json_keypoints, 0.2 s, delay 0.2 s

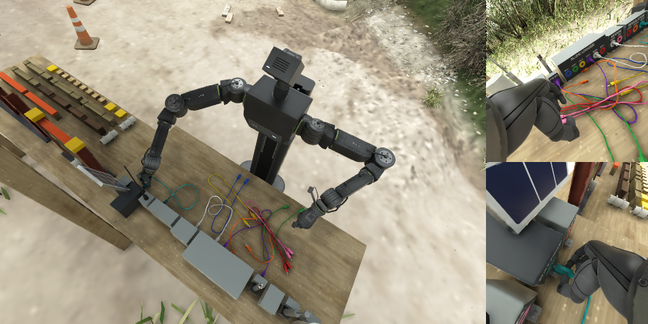R 634 -377 36, 36 35 -87, -2 -93 -38, 3, tips 14 27 90, 15 48 93, 5 38 52, -9 35 47, -18 35 43. L 391 349 171, -2 -26 -97, -100 9 -1, 16, tips 14 -20 90, 14 -59 91, 5 -36 62, -9 -34 56, -18 -33 50. Base. Camera 846 255 1182, -48 -23 -85, -55 83 9
{"right": {"points": [590.6, -418.5, 140.2, 633.9, -365.9, 40.7, 633.4, -387.5, 31.9], "thumb": [14.4, 26.9, 90.1], "index": [15.2, 48.1, 92.9], "middle": [5.0, 37.6, 52.5], "ring": [-8.5, 35.2, 47.3], "little": [-18.2, 35.0, 43.0]}, "left": {"points": [392.7, 380.0, 287.2, 372.8, 350.9, 171.2, 408.3, 347.7, 171.3], "thumb": [13.7, -19.6, 90.3], "index": [14.1, -59.3, 91.3], "middle": [5.2, -36.4, 62.0], "ring": [-8.6, -33.8, 55.7], "little": [-18.0, -32.5, 50.1]}, "base": [0.0, 0.0, 0.000]}

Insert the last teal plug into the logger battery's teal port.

{"right": {"points": [597.4, -416.9, 140.6, 640.6, -365.9, 40.5, 640.2, -384.4, 32.9], "thumb": [17.6, 49.2, 75.1], "index": [21.3, 22.5, 72.2], "middle": [5.0, 37.6, 52.4], "ring": [-8.6, 35.3, 47.1], "little": [-17.8, 34.2, 43.7]}, "left": {"points": [393.0, 380.2, 287.1, 372.9, 351.0, 171.0, 408.9, 347.8, 171.2], "thumb": [13.6, -19.5, 90.1], "index": [13.6, -59.5, 91.2], "middle": [5.3, -36.4, 62.1], "ring": [-8.7, -33.7, 55.0], "little": [-17.3, -32.5, 49.4]}}
